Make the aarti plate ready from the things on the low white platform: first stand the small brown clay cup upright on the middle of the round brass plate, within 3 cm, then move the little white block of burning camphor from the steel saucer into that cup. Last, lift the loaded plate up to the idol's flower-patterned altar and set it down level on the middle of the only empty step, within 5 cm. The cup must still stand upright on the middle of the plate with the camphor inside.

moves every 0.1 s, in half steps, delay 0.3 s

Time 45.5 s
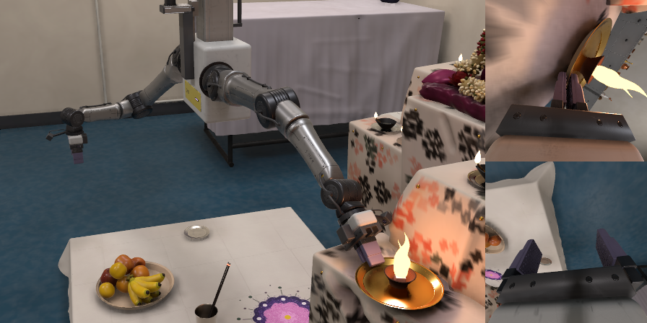C523 R326719777500600500464500593094e384677834 L575667503534560428526420446005e525607603

L504506501500500500500
L506504502502500501500
L504504501
L503506500
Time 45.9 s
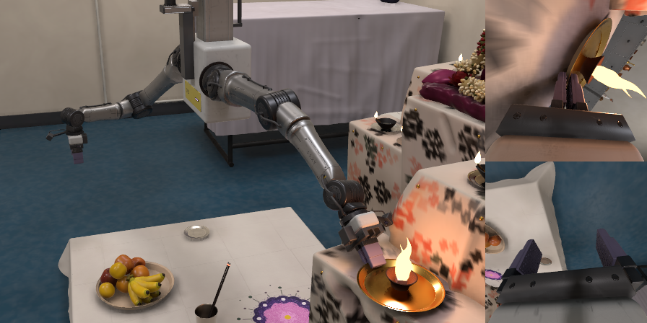C523 R326719777500600500464500593094e384677834 L576668503533561428526421445005e525609603

L500508500
L500498500
hold
hold
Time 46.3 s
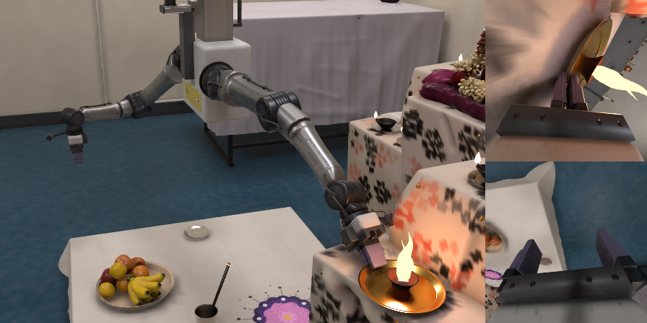C523 R326719776500600500464500593094e384677834 L577669504533562429527422444005e525609603

hold
hold
hold
L501500498501500498510
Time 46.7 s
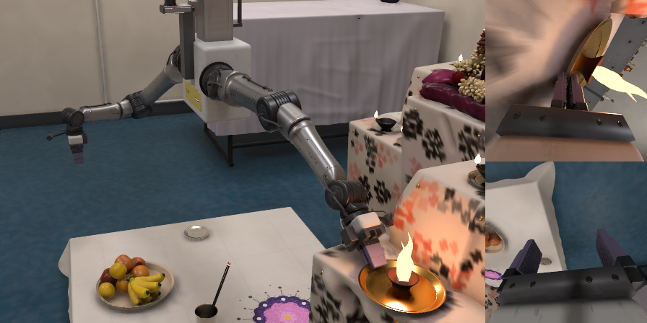C523 R326719777500600500464500593094e384677834 L577669504533562429527422444005e525609603

L501500498501500498507
hold
hold
hold
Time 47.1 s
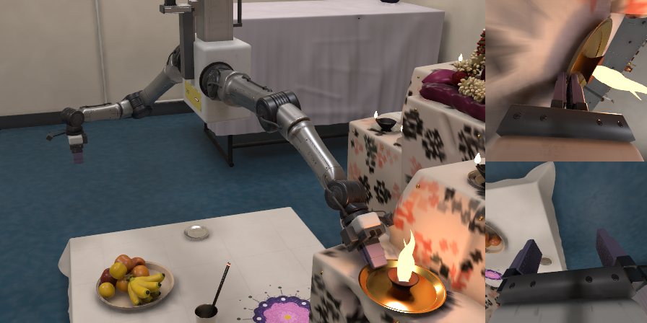C523 R326719776500600500464500593094e384677834 L577669504533562429526422443005e525610603

hold
L495500509
L492490519
L487476531
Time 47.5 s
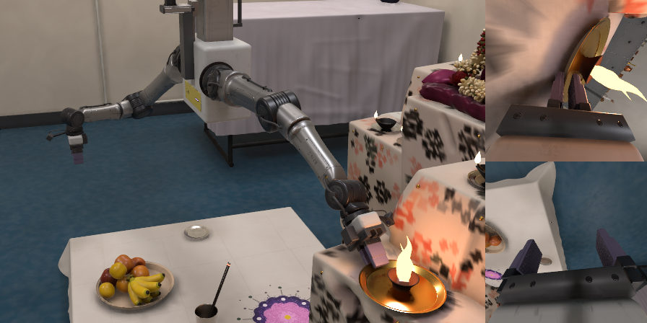C523 R326719776500600500464500593094e384677834 L577668503534562429526422444012e525610603

L484464538
L478456545
L475448552
L475444555
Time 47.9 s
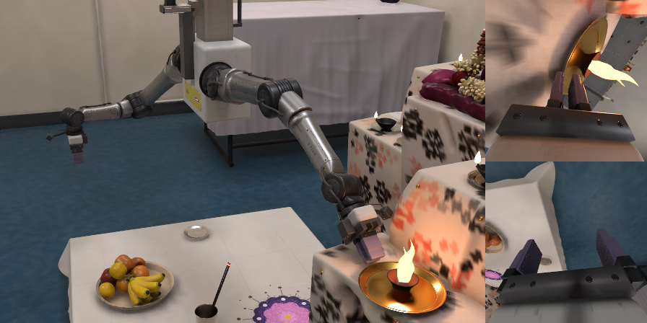C523 R326719777500600500464500593094e384677834 L575664509534562429526422444012e526596605

L476446550
L481450541
L487458531
L491468521
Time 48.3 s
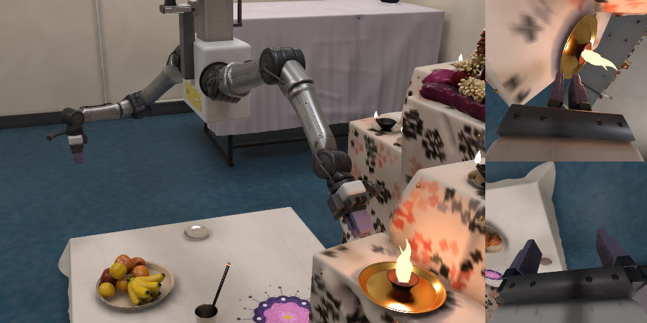C523 R326719776500600500464500593094e384677834 L569652520534562429526422444012e527576613

L496476515
L498486509
L499494504
hold
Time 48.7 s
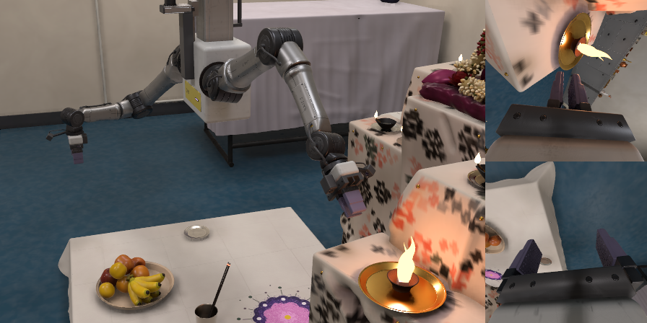C523 R326719776500600500464500593094e384677834 L567645525534562429526422443012e525567618

hold
hold
hold
hold
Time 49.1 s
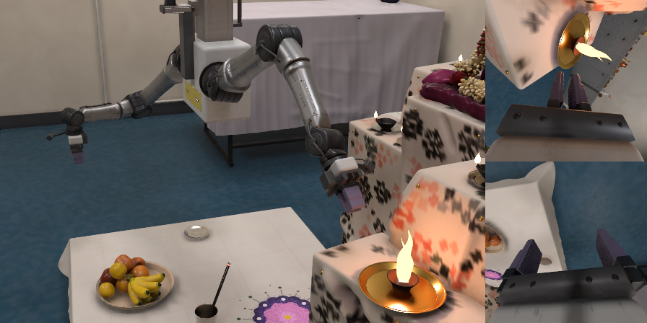C523 R326719776500600500464500593094e384677834 L567644526534562429526422443012e525566618

hold
hold
hold
hold
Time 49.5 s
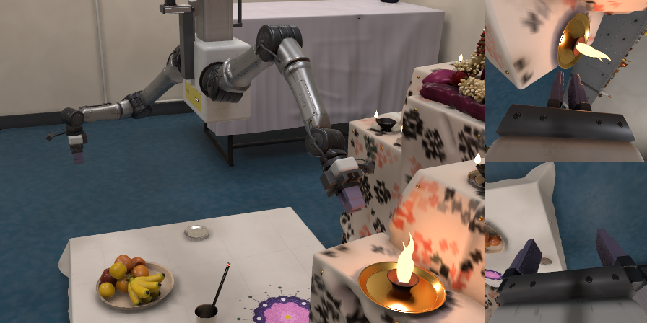C523 R326719776500600500464500593094e384677834 L567644526534562429526422443012e525566618

hold
hold
hold
hold
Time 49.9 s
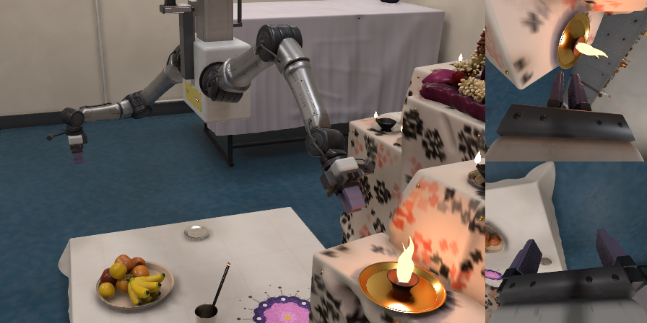C523 R326719776500600500464500593094e384677834 L567644526534562429526422443012e525566618

hold
hold
hold
hold
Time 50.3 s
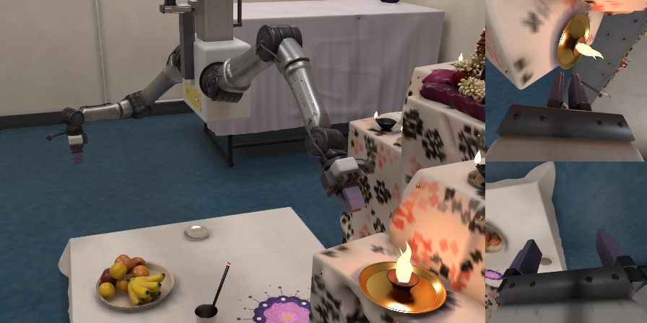C523 R326719776500600500464500593094e384677834 L567644526534562429526422443012e525566618

done
